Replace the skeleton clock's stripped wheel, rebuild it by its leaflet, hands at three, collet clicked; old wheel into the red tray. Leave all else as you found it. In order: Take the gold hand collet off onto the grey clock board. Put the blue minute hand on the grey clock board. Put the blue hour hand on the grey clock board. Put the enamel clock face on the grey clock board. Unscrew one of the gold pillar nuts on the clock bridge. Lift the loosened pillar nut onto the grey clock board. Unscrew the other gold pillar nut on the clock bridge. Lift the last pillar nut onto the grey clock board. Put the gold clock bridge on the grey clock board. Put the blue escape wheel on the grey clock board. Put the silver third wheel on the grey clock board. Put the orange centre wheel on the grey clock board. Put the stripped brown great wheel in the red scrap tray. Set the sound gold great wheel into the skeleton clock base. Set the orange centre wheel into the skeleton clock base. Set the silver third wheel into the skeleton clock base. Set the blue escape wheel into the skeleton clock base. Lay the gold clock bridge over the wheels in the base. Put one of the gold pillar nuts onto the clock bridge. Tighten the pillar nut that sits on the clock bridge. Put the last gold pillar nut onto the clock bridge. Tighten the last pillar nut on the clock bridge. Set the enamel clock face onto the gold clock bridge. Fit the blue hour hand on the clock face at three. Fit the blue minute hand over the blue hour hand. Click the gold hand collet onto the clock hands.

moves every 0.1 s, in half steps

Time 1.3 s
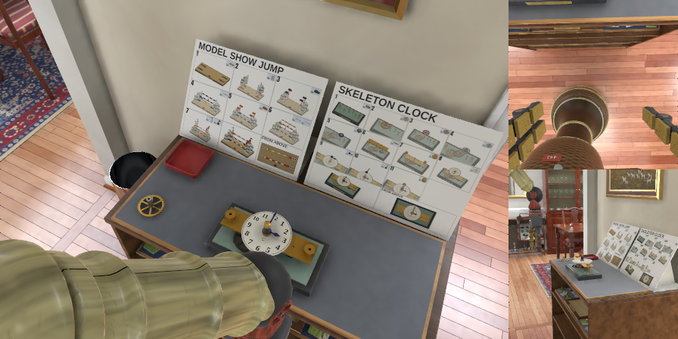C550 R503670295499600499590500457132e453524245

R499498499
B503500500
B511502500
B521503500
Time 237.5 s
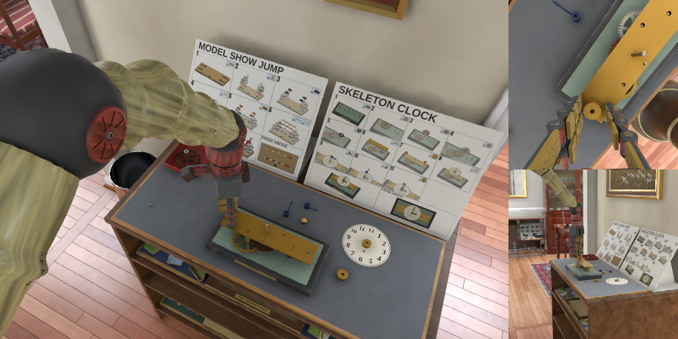C550 R489692380500600500521500402034e461549309

R500498497500380500500
R500496497500380500500
R501496499501380499500
R501496499501380499500
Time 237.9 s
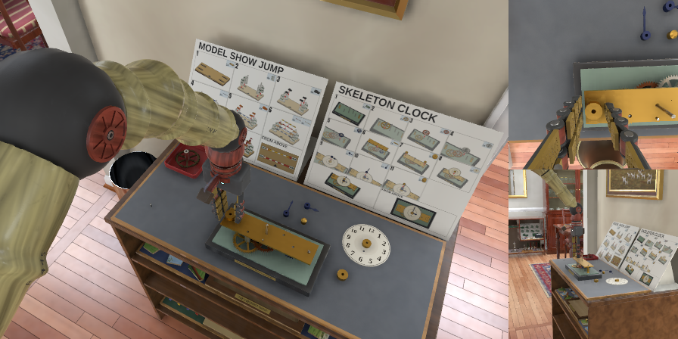C550 R489692380500600500589500455034e461549309

R501496496499380499500
R501496496499380499500
R500498497499382499500
R500498497500382500500
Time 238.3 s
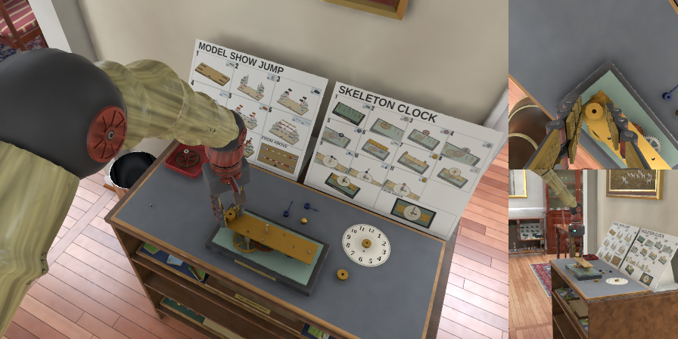C550 R489692380500600500586500552034e461550309

R501496499500380500500
R501496499501380499500
R500496497501380499500
R500496497499380499486
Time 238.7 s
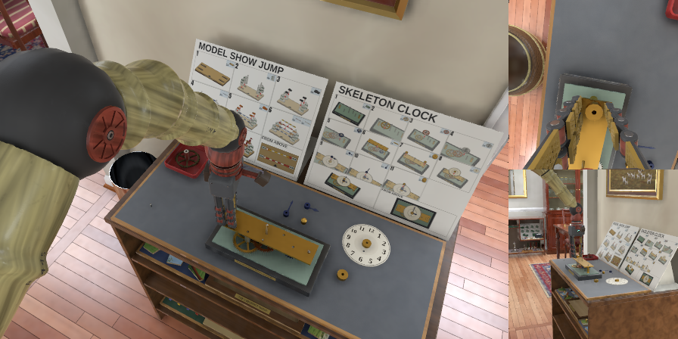C550 R489692380500600500524500597034e461549309

R500496497499380499500
R501498499500380500500
R503496497500382500500
R501496496500390500500
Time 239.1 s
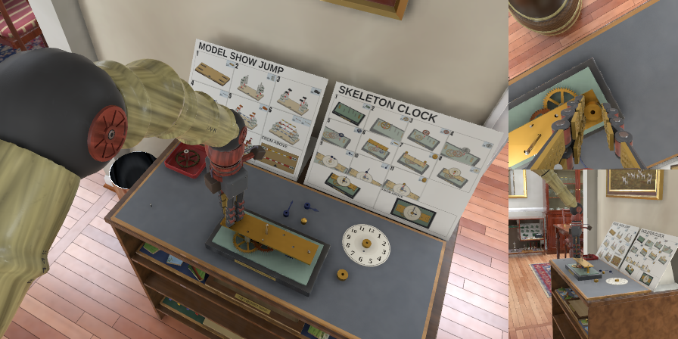C550 R489692381500600500431500573024e461550309

R500496494500430500500
R500496494500474500500
R500496494500496500493
R500496494500500500504
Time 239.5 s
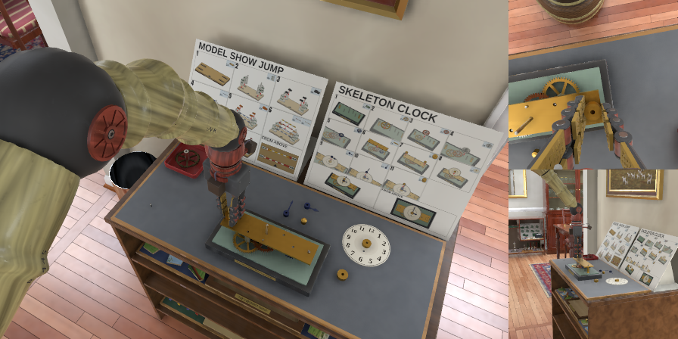C550 R489692381500600500417500556024e461550309

hold
R500496494500502500500
hold
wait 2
R501496496500550500500
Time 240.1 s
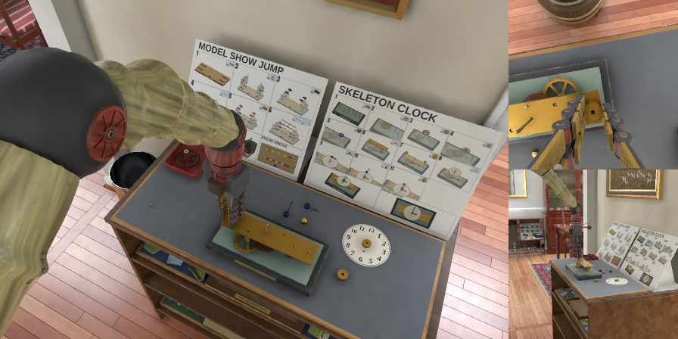C550 R489692381500600500417500556024e461549309

R501496496501600501500
R500496494501620501500
R500496494500622503500
R500496494500622503500
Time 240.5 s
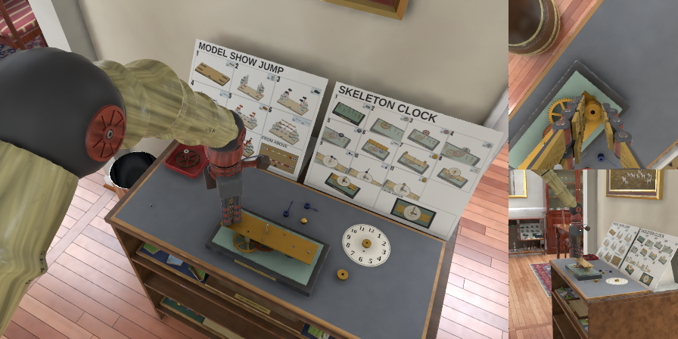C550 R489692381500600500483500599024e461549309

R500496494500622503500
R500496494501622501500
R500496494501622501500
R500496494500622503500
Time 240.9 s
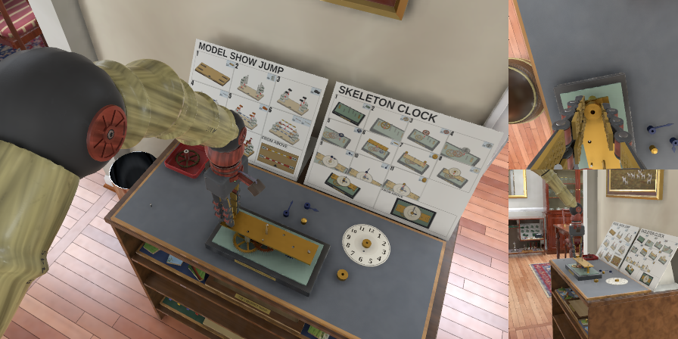C550 R490692381501600500566499575024e461549309

R500496494500622503500
R498496493500622503500
R497496494500622503500
R498496496500622503500
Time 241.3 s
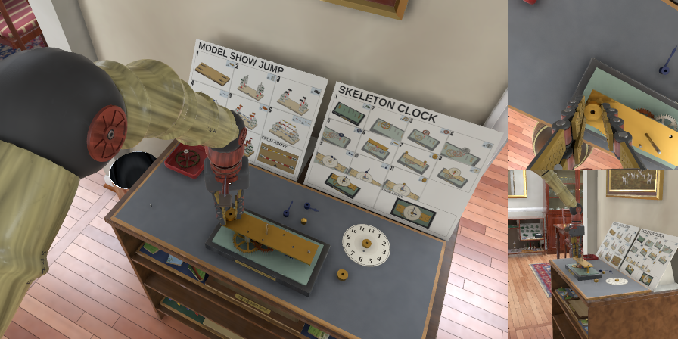C550 R490692380501600500600499495024e461549309

R498496496500622503500
R498496496500622503500
R498496496501622501500
R498496496503622503500
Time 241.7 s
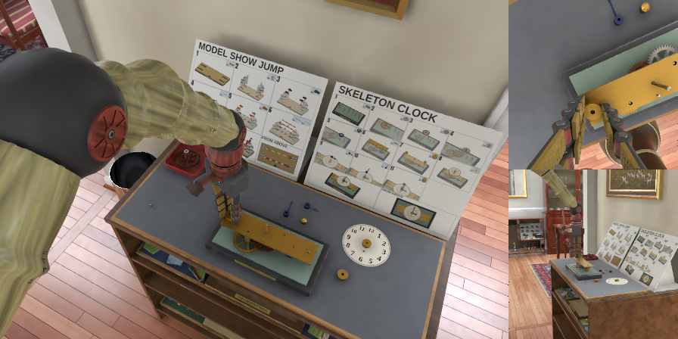C550 R490692380501600500558499419024e461550309

R498496496503622503500
R500496497501622501500
R500496497501616501500
R500496497501588501500
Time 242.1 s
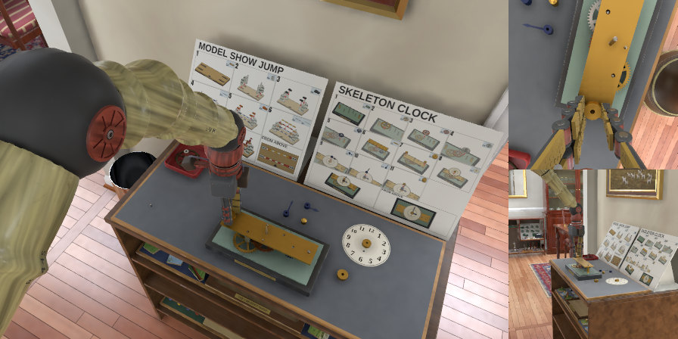C550 R489692380501600500474500403024e461550309

R501496496501558501500
R501496496500544500500
R501496496500500500500
hold
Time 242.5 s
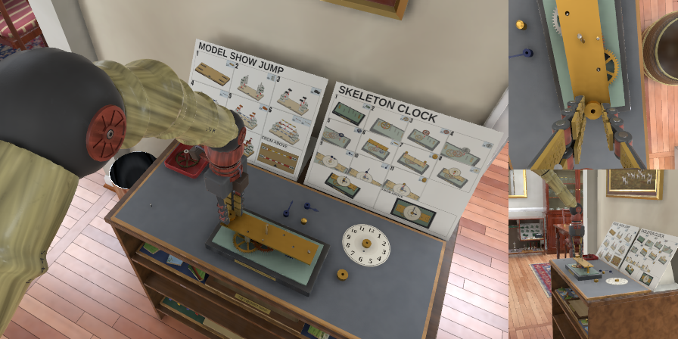C550 R489692381500600500446500416024e461550309

hold
hold
hold
R500496497500498500516
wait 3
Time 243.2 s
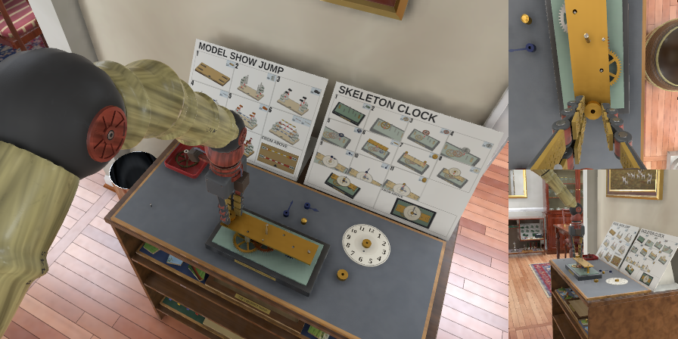C550 R489692381500600500453500412023e461550309

hold
hold
hold
hold
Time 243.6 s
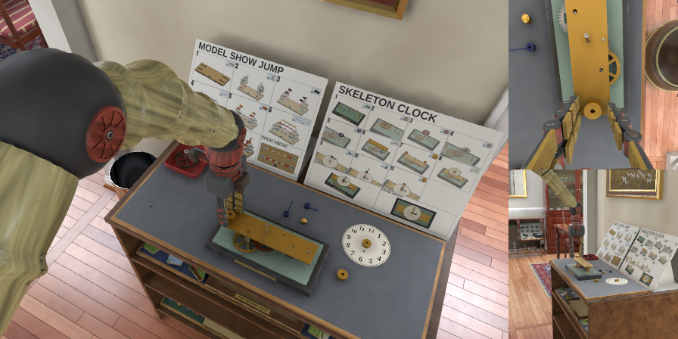C550 R489692380500600500453500412040e461550309

hold
R503484497
R503470497500498500500
R501446496500482500500
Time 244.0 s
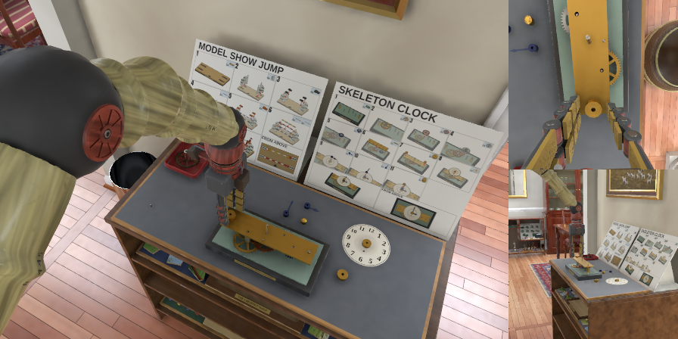C550 R489689381500600500454500411040e461548308

R503432494500464500500
R518438490500454500500
R539460482500450500500
R566486471499444499500
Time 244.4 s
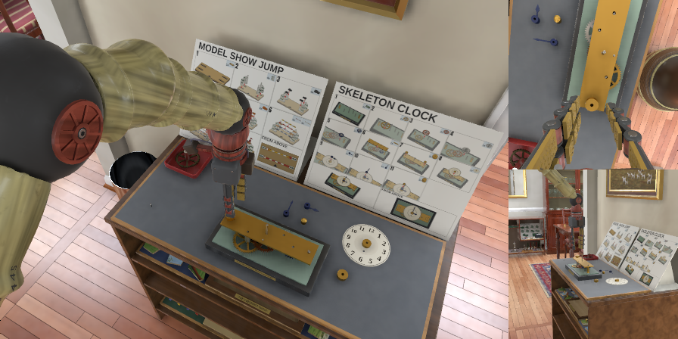C550 R492679379500600501479501402040e461542302

R587502463499440499500
R596512456497438500500
R599510453499434499500
R600510452499432499500
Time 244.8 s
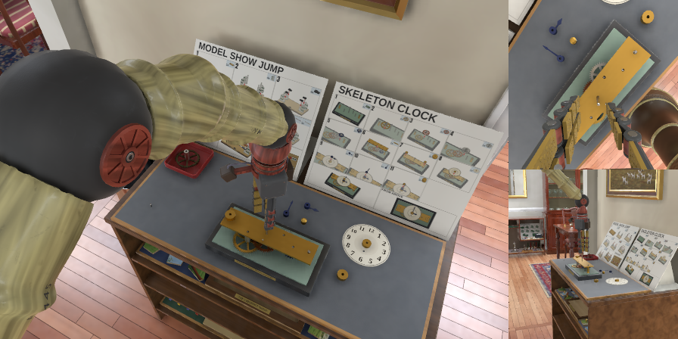C550 R513680370500600500530500405040e471544300

R600510452499434499500
R600510454500434497500
R600510454500432497500
R600512454500432497500
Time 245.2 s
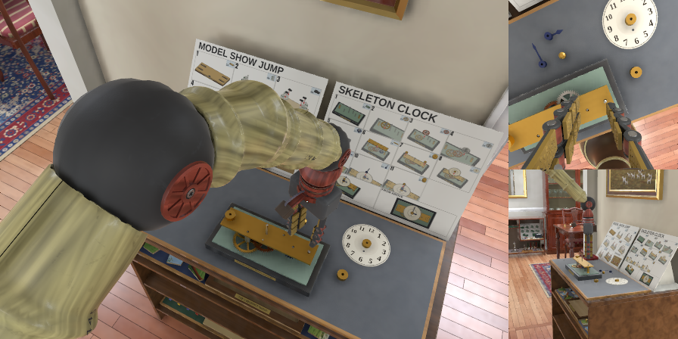C550 R535683361499600500573500431040e482548297

R599516456500432497500
R587532461500428497500
R570550467500424497500
R545566479500432497500
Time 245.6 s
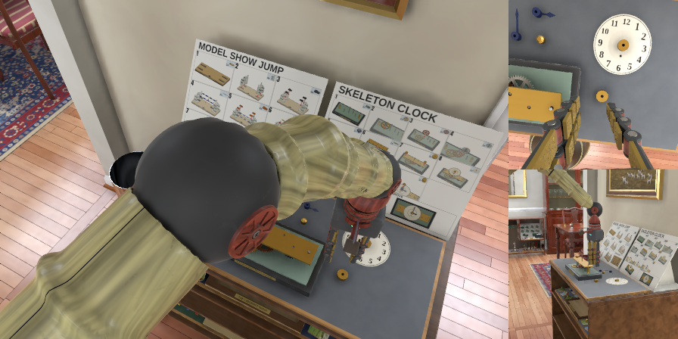C550 R554690352499600501598501478040e494555295

R521570489500444497500
R503554497498464496500
R497530500500482497500
R494510500
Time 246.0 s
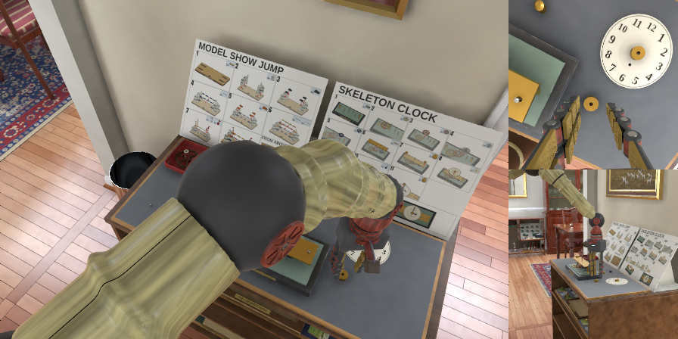C550 R557703351500600500600500507040e499563297

hold
hold
hold
hold
hold
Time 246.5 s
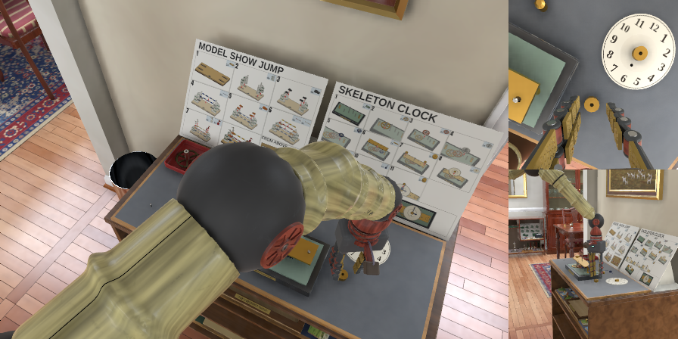C550 R557703351500600500600500507040e499563298

R496496502
hold
hold
hold
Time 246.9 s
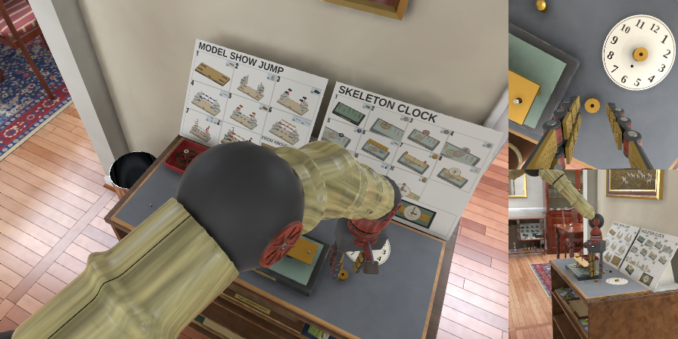C550 R557703351500600500600500507040e499563298

R496498499500490500500
R496500499499480499500
R494502497499476499500
R496506499500478500500
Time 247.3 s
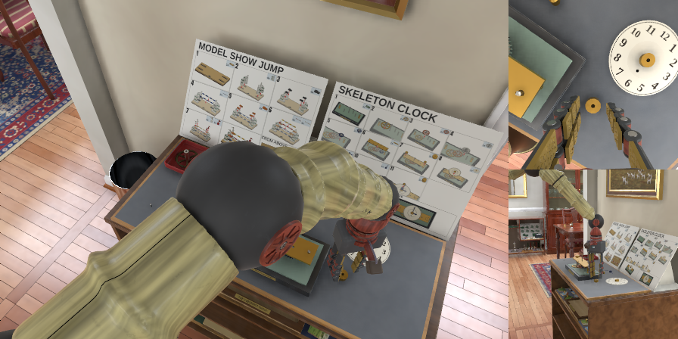C550 R556704351500600500598500521040e498564298

R496516499500486500500
R497526497
R496524499
R497512500
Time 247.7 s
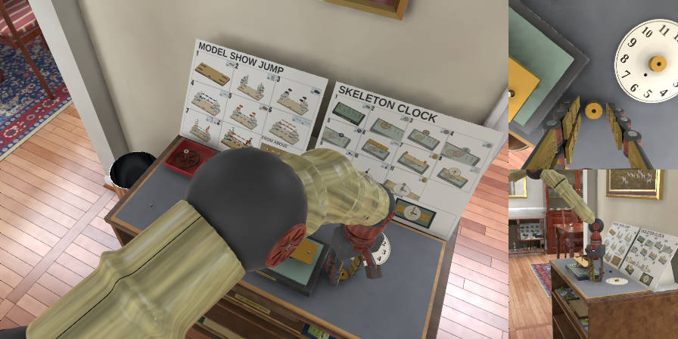C550 R556709351500600499597500525040e500567299

R497502500
hold
R497496497501500499477
hold
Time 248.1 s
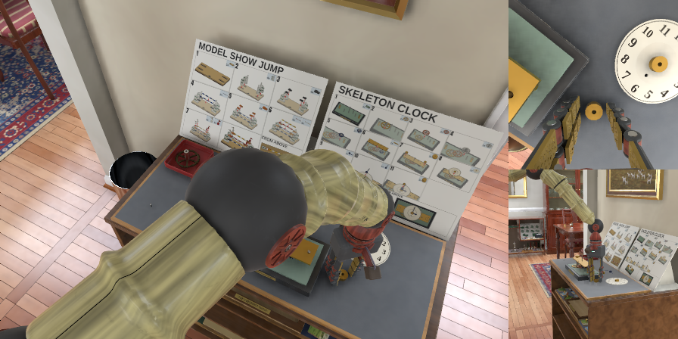C550 R556710351500600500597500525040e500567299

hold
hold
hold
hold
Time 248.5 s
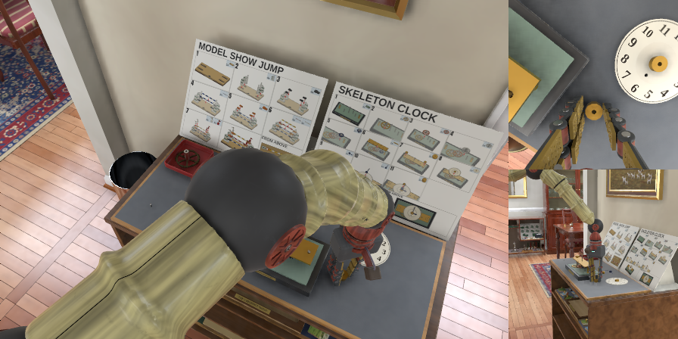C550 R556710351500600500597499525025e500567299

hold
hold
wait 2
R499496499500500500490
hold
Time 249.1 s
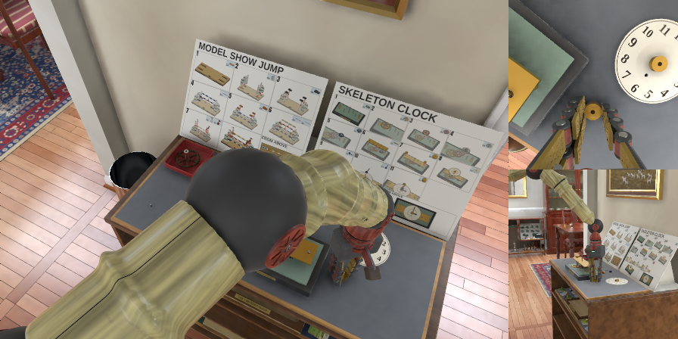C550 R556710351500600500597500525024e500567299

hold
hold
hold
hold
R497484500500496500500
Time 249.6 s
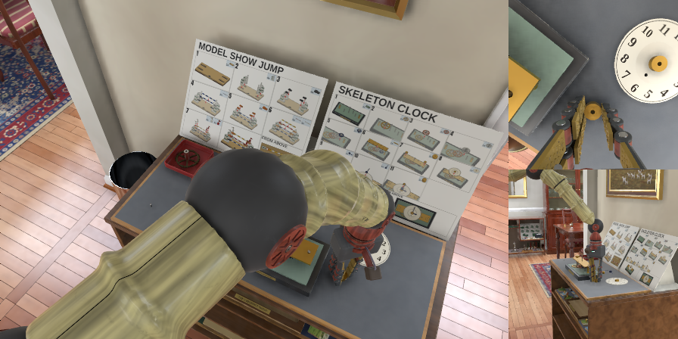C550 R556710351500600500597500525023e500567299

R496470499500484500500
R492448500500452500500
R484432502500418500500
R472424507499400499500
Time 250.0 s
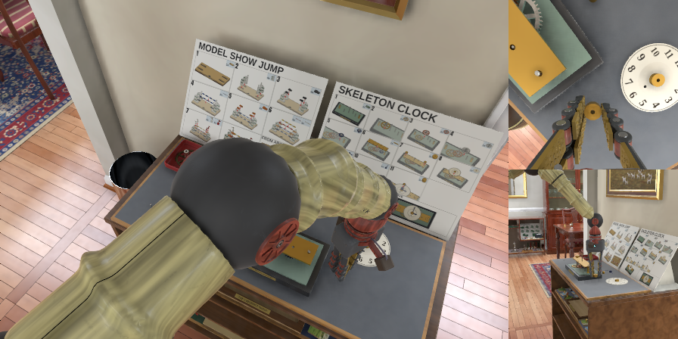C550 R555701351500600501582499557023e497561297

R461428510497394500500
R449436513497392500500
R441442516499392501500
R438452516500396500500
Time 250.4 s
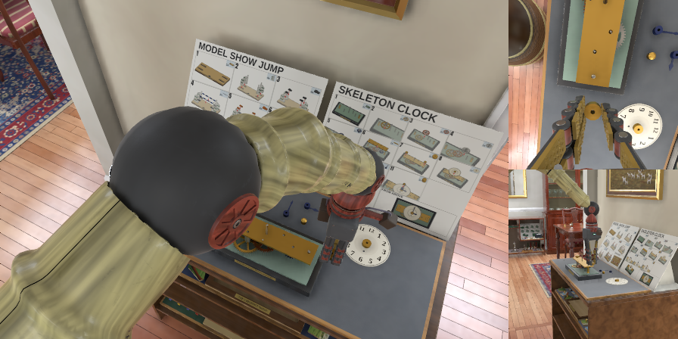C550 R545687354500600500517500599023e488551295

R440464515500400500500
R455492510499406501500
R475516506499416501500
R490528502500446500500
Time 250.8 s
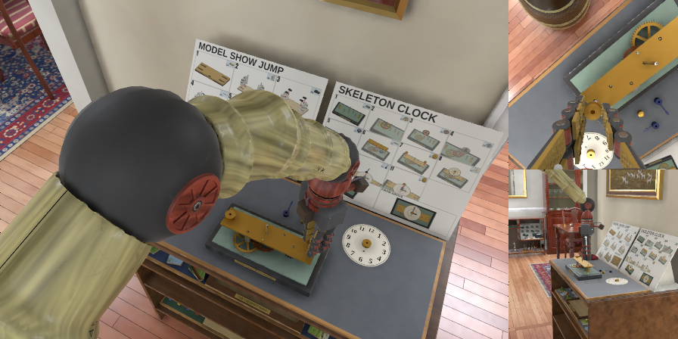C550 R535685357500600500449500586023e483548296

R497522500501476499500
R497510497
hold
hold
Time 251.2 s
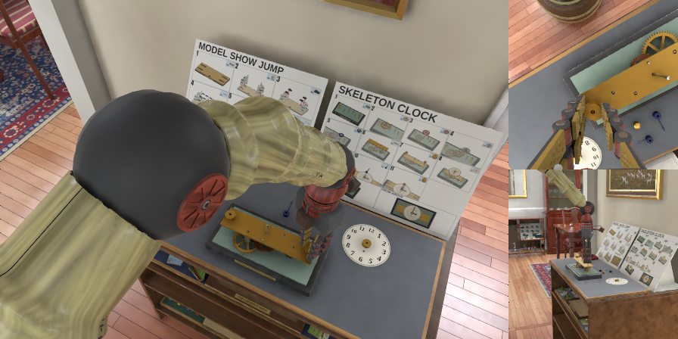C550 R535688357500600500440500580023e483549296

hold
R499498499
hold
R500498497
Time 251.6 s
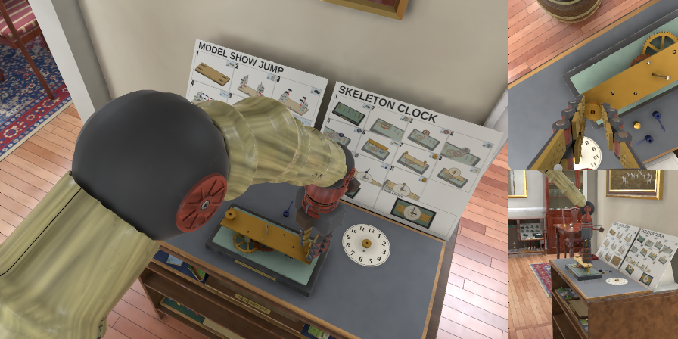C550 R535689357500600500440500580023e483549296

hold
hold
hold
R499498499
R497502500
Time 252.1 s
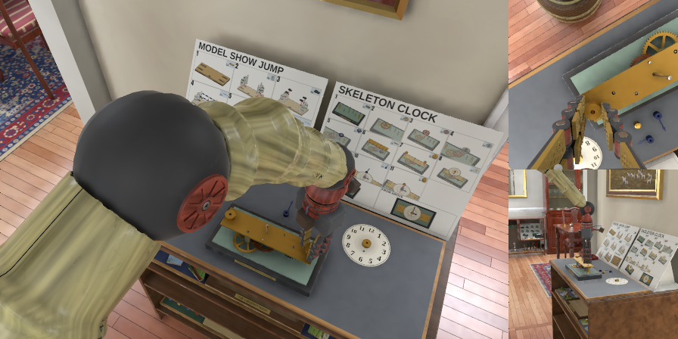C550 R535689357500600500440500580023e483549296

R497504500
R497504500
R499502499
R499502499
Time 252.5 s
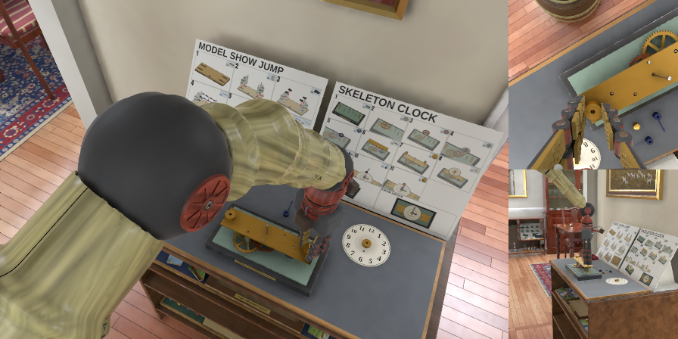C550 R535690358500600501440499580024e484550297

R499496499500500500500
R497496497
hold
R498496496
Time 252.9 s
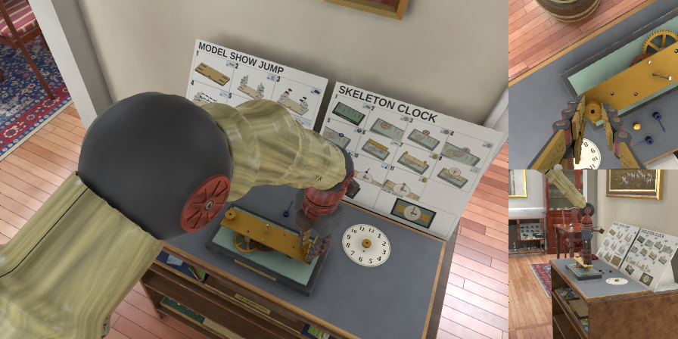C550 R535690358500600501440499580023e484550297

hold
hold
R498496496497508500504
R498496496499550501500
R498498496499594501500
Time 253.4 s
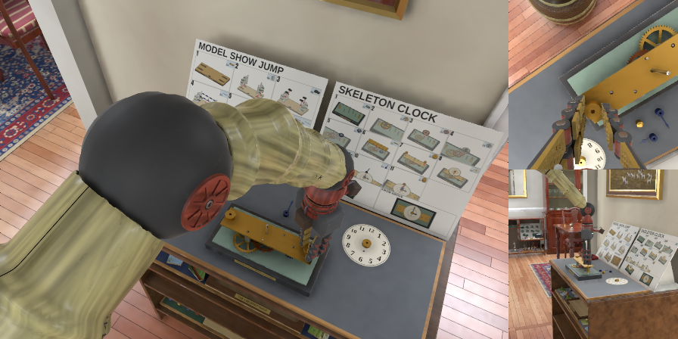C550 R535690357500600501453499588024e484550297

R500496494499616501500
R498498496499620501500
R498498496500620500500
R498498496500620500500
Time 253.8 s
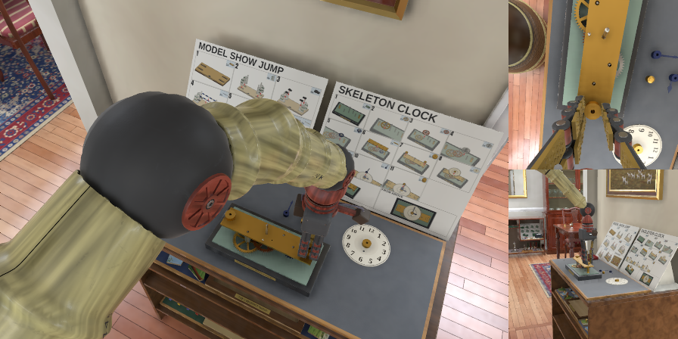C550 R535690358500600500538500593024e484550297

R497496494501620501500
R497496494500620503500
R497498494500622503500
R498498496499622501500
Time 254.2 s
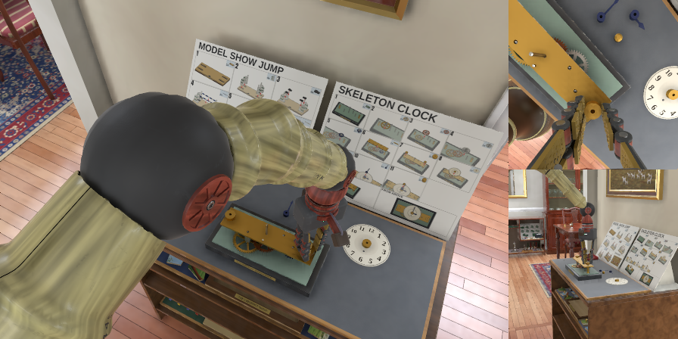C550 R535690357499600500596501528024e484550297

R498498496500620500500
R497496497500620500500
R497496497500620500500
R497496497501620501500
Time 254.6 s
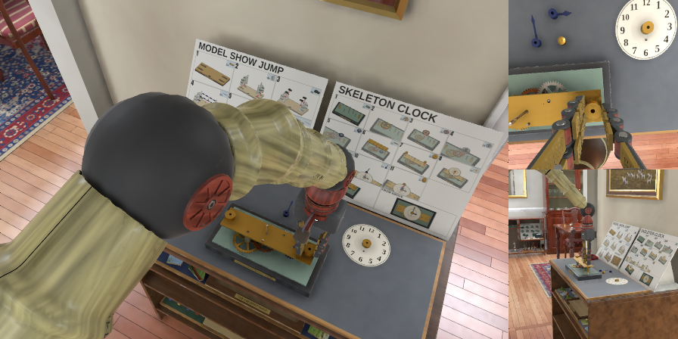C550 R535691357500600500588500452024e484550297

R497496497501620501500
R497496497500620500500
R499496499500620500500
R499496499503620500500
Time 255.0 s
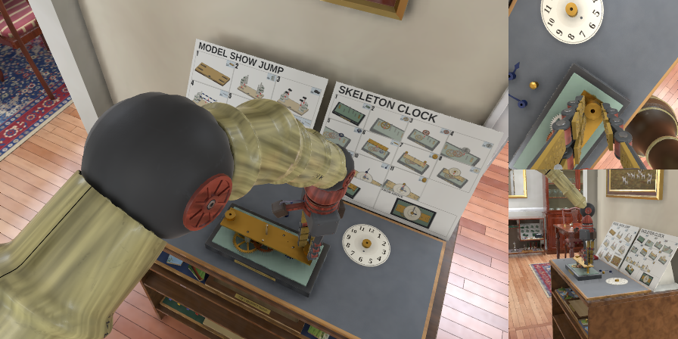C550 R535691357500600499506499400023e484551297

R499496499503620500500
R499496499501620501500
R499496499501620501500
R499496499500620500500
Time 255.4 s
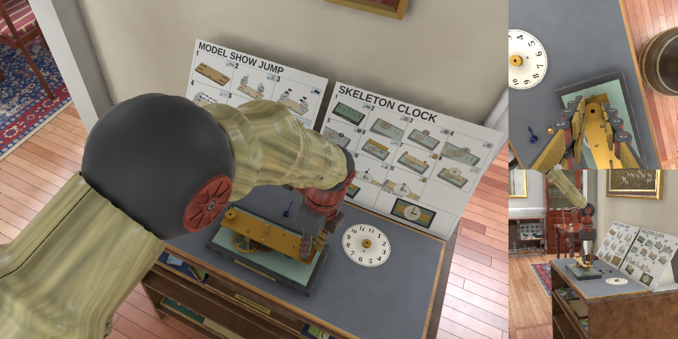C550 R535691357500600500426500433023e484551297

R500496497500620500500
R500496497501620499510
R500496497501620499500
R500496497501602501500
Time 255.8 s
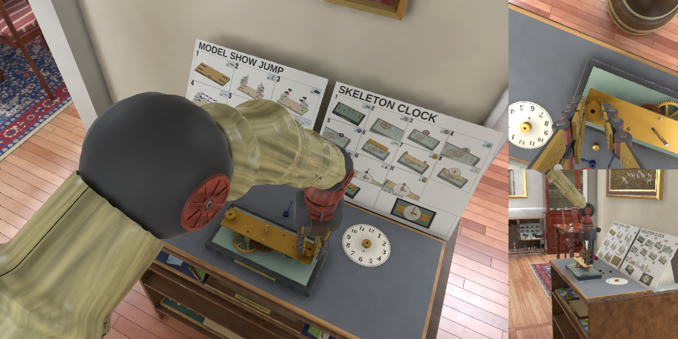C550 R535691357500600500401500517023e484550297

R500496497500520500500
R501496499499432499500
R499498499499388499500
R497498500500380500500
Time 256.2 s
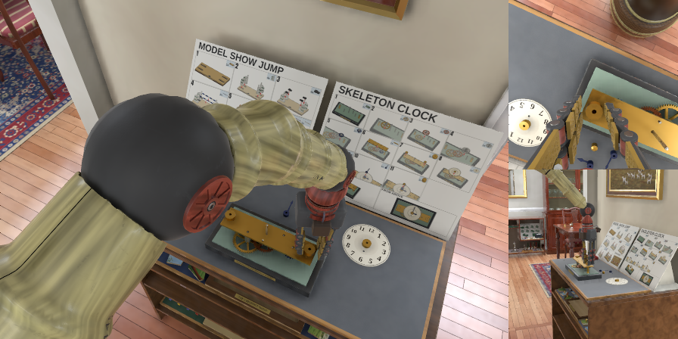C550 R535691357500600500401500490034e484551297

R497496500500380500500
R499496499500380500500
R499496499499380499500
R500496497499380499500
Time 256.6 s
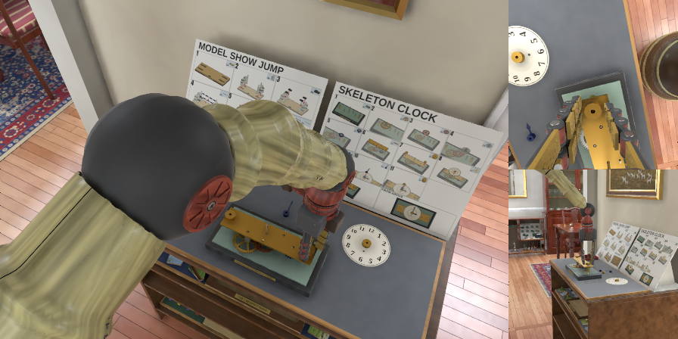C550 R535691357500600500446500416034e484551297

R499496499500380500500
R499496499500380500500
R499498499499380499500
R499498499499380499500
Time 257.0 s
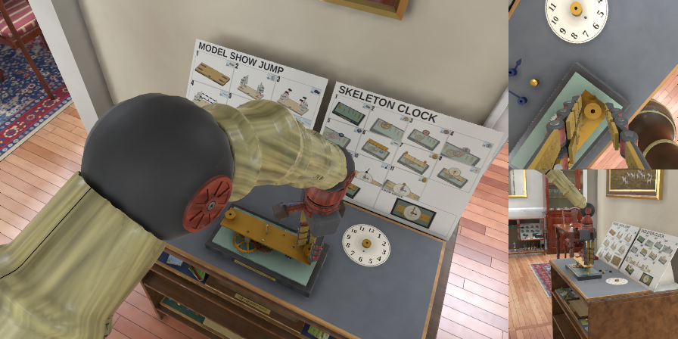C550 R535691357500600500522500402034e484551297

R499496499500382500500
R499496499500382500500
R500496497499380499500
R499496499499380499500
